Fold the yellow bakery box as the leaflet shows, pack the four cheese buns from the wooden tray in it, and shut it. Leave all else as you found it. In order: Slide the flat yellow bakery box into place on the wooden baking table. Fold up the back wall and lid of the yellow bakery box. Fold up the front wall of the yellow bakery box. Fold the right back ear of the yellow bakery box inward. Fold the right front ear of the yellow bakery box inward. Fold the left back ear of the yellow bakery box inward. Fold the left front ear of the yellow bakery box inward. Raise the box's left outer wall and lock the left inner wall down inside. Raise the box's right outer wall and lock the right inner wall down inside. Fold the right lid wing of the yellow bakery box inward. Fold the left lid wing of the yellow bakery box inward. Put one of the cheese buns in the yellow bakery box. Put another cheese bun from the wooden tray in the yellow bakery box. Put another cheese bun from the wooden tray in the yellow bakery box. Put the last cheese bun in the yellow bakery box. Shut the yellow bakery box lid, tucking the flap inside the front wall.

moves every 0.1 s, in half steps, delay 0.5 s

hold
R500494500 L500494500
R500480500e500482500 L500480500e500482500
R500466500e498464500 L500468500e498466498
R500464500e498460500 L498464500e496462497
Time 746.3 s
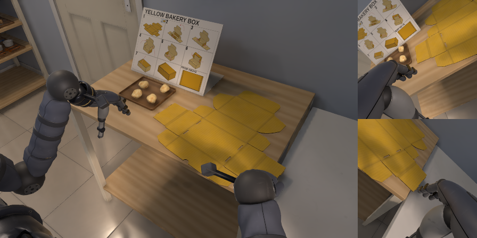C541 R540654349500600500552500585096t515488623i521606624m504606625r487607622l472604602e525620248 L444636408500600500448500415096t515512623i521394624m504394625r487393622l472396602e387651370

R498474498e498472500 L498474500e498472500
Re500488500 L500488500e500488500
Le500498500
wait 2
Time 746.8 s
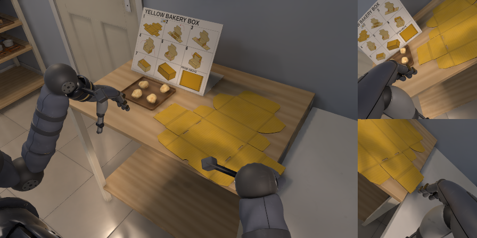C541 R540648349500600500552500585096t515488623i521606624m504606625r487607622l472604602e525616249 L444631408500600500448500415096t515512623i521394624m504394625r487393622l472396602e387647370

hold
B504500499
B516500497
B531500493
R505504509 B544500490
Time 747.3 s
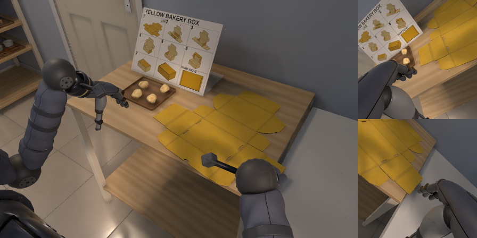C541 R540646349500600500552500585096t515488623i521606624m504606625r487607622l472604602e525613248 L444629408500600500448500415096t515512623i521394624m504394625r487393622l472396602e386643370

B550499489
B548499489
B539500492
B525500496
B510500497
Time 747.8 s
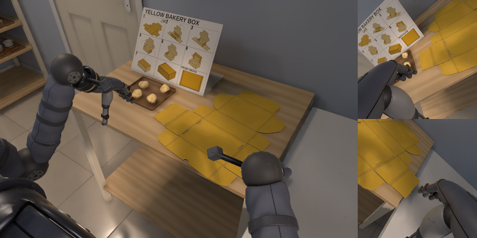C541 R545646354500600500554499584096t515488623i521606624m504606625r487607622l472604602e528613253 L450628415500600500447500415096t515512623i521394624m504394625r487393622l472396602e391643376

hold
hold
hold
hold
hold
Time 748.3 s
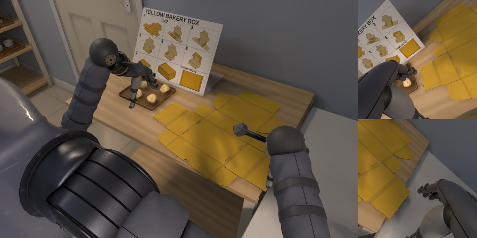C541 R559647369500600500556501583096t515488623i521606624m504606625r487607622l472604602e539613268 L466629432500600499444499417096t515512623i521394624m504394625r487393622l472396602e406643395

hold
hold
hold
hold
Lt501500500i500499500
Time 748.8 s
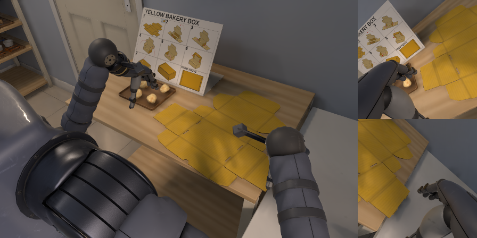C541 R559646368500600500556500583096t515488623i521606624m504606625r487607622l472604602e539613268 L466629432500600500444500417096t515512623i521394624m504394625r487393622l472396602e406643396

Lt520488503i501493497m500496500r500499500
Lt550458495i502483492m500486497r499491497l499498499
Lt558429477i504469479m500466488r498484494l495492495
Lt532413458i504471478m500466485r496471483l491486489
Lt492424456m500473483l491486486
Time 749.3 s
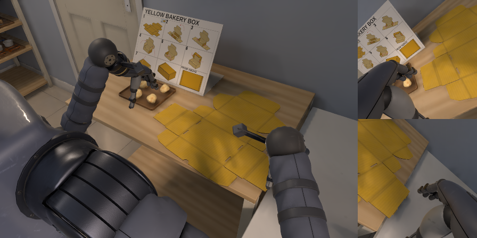C541 R558646368500600500556500583096t515488623i521606624m504606625r487607622l472604602e539613268 L466629431500600500444500417096t515512623i521394624m504394625r487393622l472396602e406643396

Lt478454472i502491491m500486488r498486489l494491490
Lt482479487i501495494m501492492r499491491
Lt493494496r499493493l498497496
Rt501500500i500501500 Lt496498499i501496496
Rt520512503i501507497m500504500r500501500
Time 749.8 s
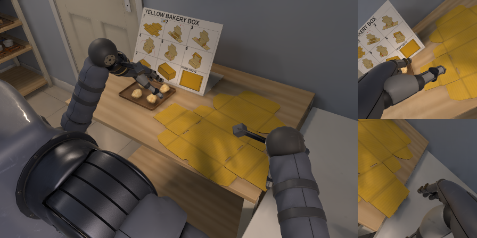C541 R558646368500600500556500583096t515488623i521606624m504606625r487607622l472604602e539613268 L466629431500600500444500417064t579443603i524368609m504362615r485374614l467388597e406643396

Rt550542495i502517492m500514497r499509497l499502499
Rt558571477i504531479m500534488r498516493l495508495 Li500499499
Rt533587458i504529478m500533485r496529483l491514489 Li500499499
Rt493576456m501527483l491514486
Rt477546473i502509491m501514488r497519485l494509490 Li500499499
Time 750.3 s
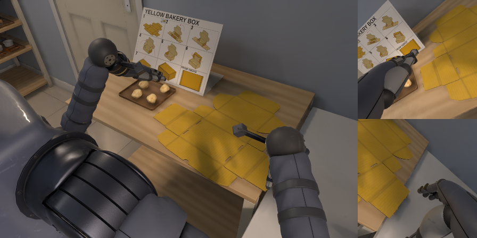C541 R558646368500600500556500583096t516488623i521606624m504606625r487607622l472604602e539613268 L466629431500600500444500417028t556396574i526360601m505347602r483355598l461381590e406643396

Ri501505494m500508492r499509491 Li500499499
Rt492506497r499505494l498503496
R497504504t496503499i501504496 L502506502500502500500i500499499
R493516519495500503500 L514526515497508504500e480496521
R487532538488500508500 L526548529493512507500e466488545
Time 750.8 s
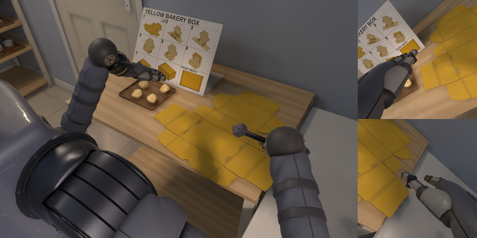C541 R558646368500600500556500583036t570592581i525637604m504648608r484637605l463618591e539613268 L466629431500600500444500417029t555396574i527358599m505347602r483355597l461381590e406643396

R482544558486500510500i500501499 L535564543490516509500i500500499e460480556
R476552569484500511500t501500500i500501499 L541576547488520510500e463472563
R476554569482500511500t500500499 L543578548488522510500e471462566
R479552565484502509500t501500500i500501499 L543578548488522510500i500501500l499497497e491464551
R481542554488502508500t499500500i500501499 L544576550488520508500e513470533
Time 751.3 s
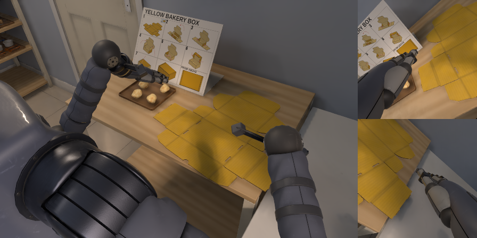C541 R557649370498600497556503583028t556604575i527641600m504653602r482644597l461619590e539615271 L468632433498600499441497420030t555396574i527356597m505347602r483355597l461381590e404643397

R485530540491500507500 L545574548490520509500i500501500e523466532
R495516519i500501499 L538562541493518507500i500496494l500498497e528468525
Rt498501500 L527546531495512503500l500498497e529478511
L516522515498506502500
R498498498500500500500i500500499 L506504503500502500500
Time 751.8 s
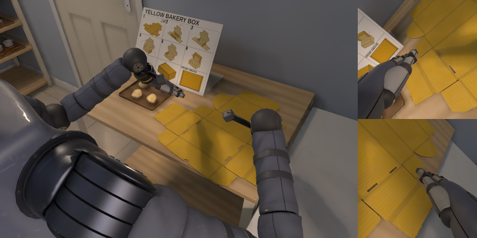C541 R551663387487598482556522580029t557603574i527643598m504653602r482644597l461619590e537625296 L479653446485598489427482434028t555396574i526360602m505347602r483355597l461380588e398635413

hold
L500500500
R500504502i500499500 L500506500
R502518500 L500524500
R500534498i500499500l499503497 L500540498
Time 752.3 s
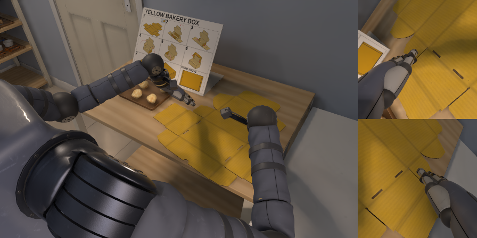C541 R550666391485597479555526579029t555604574i527644597m504653602r482644597l461619590e536627303 L486666454478596485422474444028t555396574i526360601m505347602r483355597l461379587e404628418

R498538498i500504494 L495538493
R495532495 L488528488
R484518485l500502497 L475514478500498500500
R476508476500498500500l500502497 L465504468500496500500
R470504473500496500500i501503496 L461502465i501497496
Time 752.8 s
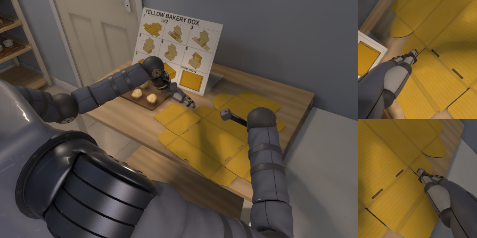C541 R550668391485597479555526579027t555604574i526639603m504653602r482644597l461619590e535627303 L486669454479597485421474444029t555396574i526359601m505347602r483355597l461379587e404628418

R469504470498496502500i501503496 L463502465498496502500m499502502
R469502470498496502500i501503495m501498503 L463502465498496502500m499503502
R469502470498494502500i501503495m501497504 L463502465498496502500i500498497
R469502470i501503495 L463502465498496502500m500503503
R468502472498496502500i500500498m501496505 L463502465500496502500m500501501
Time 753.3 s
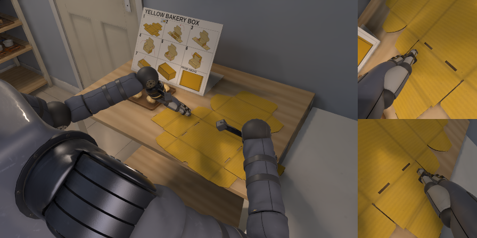C541 R547674388486597479555525580029t555604574i526641600m504655600r482644597l461621587e533629299 L481674449480597485422475443030t555396574i526359600m505345600r483355597l461379587e398633414

R463502478498494502500i500503496 L458502471500496502500i501497496
R460502485498494502500i500503497m501496505 L455502476498496502500i501497495m500501502
R456502497498494502500i500500499m501496504 L449502487498494502500i501497495m501503504
R454502508498494502500i500500499m502495504 L443502499498494502500i500497495m501502503
R455502515498494502500i500500499m502496503 L445502503498496502500i500497495m500504505
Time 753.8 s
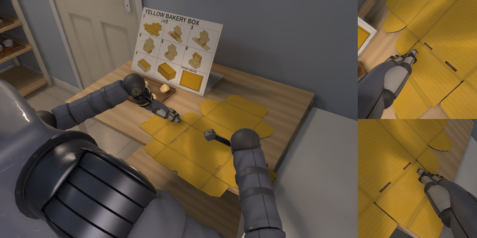C541 R538674380487597479551525582030t555604574i527642599m504655600r482644597l461621587e532630291 L470674438481597484424475440029t555396574i526359600m504346600r483355597l461378587e387639410

R461502514 L453502504498496502500
R476504508498496502500 L473502504m499504505
Rm503499502 L492502501500498502500i500498498
hold
Rm503498503 Li500498497m499504504l499498497
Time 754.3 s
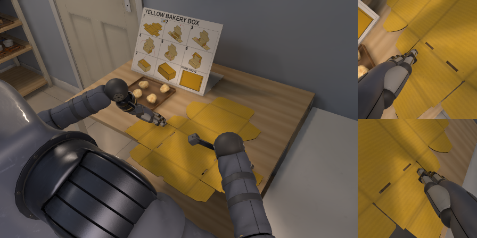C541 R527674379489597478547524585029t555604574i527642598m503653602r482644597l461621587e530632288 L457674434481597483427475436030t555396574i527358599m505345600r483355597l461378587e374641407

R500496500m502497504 L502498500i500498497m499504504
R504476501500496502500 L503478494500502500500i500499499m499504504
R513462504504492501500 L509462485503506494500i500501501
R531476509512484500500m500501499 L518480468509512485500m500499499
R544500514518476499500m499502497 L526510452512518480500i500501501m500497497
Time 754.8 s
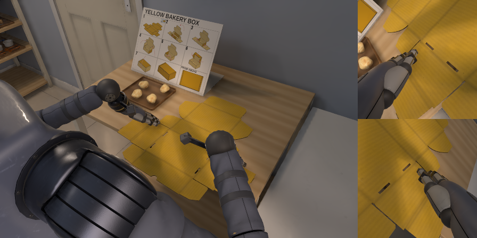C541 R523674380489597478545524586029t555604574i527643597m504653602r482644597l461621587e529633291 L452674435482597484428475435030t555396574i527356597m505346602r483355597l461378587e368641406

R552514515523474498500m498502497 L531522446514522478500
R554518517525474496500 L533526449516522476500
R552520519523474496500m499501499 L533526451516522476500
R551522523523474498500 L535526451514520476500
R553522525523474498500 L537526451514520476500
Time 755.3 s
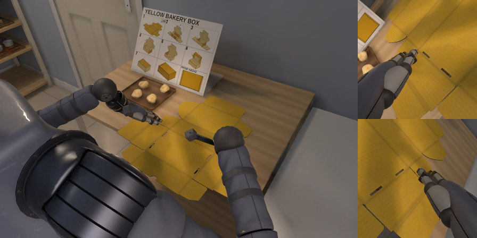C541 R527669382491598483537519591028t555604574i527643597m506651605r482645597l461622587e531631289 L455670430488599489423484439029t555396574i527357597m504349605r483355597l460378587e367641405

R554520527523474496500 L541526452516522476500
R554520527525474496500 L542526454516522476500
R556520530525474496500 L542528456514520478500
R555522534523474496500 L539532460514518478500
R551524535523472498500 L536534466512516480500
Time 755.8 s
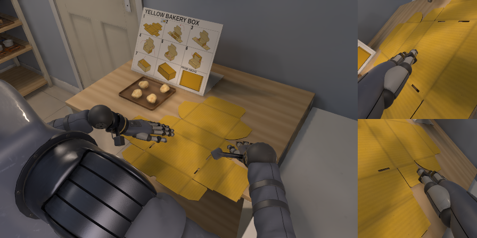C541 R542675388495600503512497599029t555604574i527643597m504653602r482645597l461622587e534626283 L465677416509599504411510456030t555396574i527356597m504347602r483355597l460378587e361645395

R545532534522472500500 L521538481508510487500
R537540533520474499500 L509538497507504493500
R524542528518478501500 L504526503509500493500
R515536521514482502500 L501512504512500490500
R507520509506490501500 L501510506512500490500t502501501m501500500
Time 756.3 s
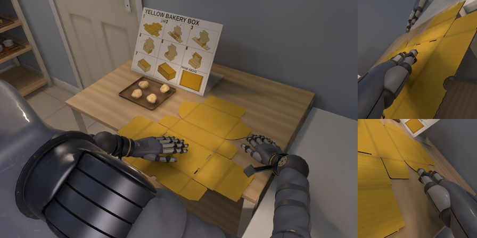C541 R557680398494597524487475596029t555604574i527643597m504653602r482645597l461622587e536626290 L477685404532594514409534477030t555396574i527356597m504347602r483355597l460378587e360648386

L503510507514500490500
L503510507516498491500t502501501
L501510504514498492500t499500501i500501501
L503510507514500492500
L503508509515500492500t501501501
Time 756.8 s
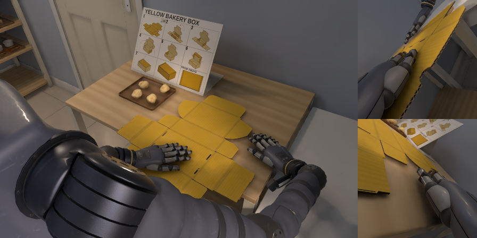C541 R564689406485591538469459586029t555604574i527643597m504653602r482645597l461622587e532629313 L480691404542588522412545484030t555396573i527356596m504347602r483355597l460378587e361650380

L503508507514498492500i500502502
L503508507511498494500t501501502
hold
hold
Lt502502501i501502502
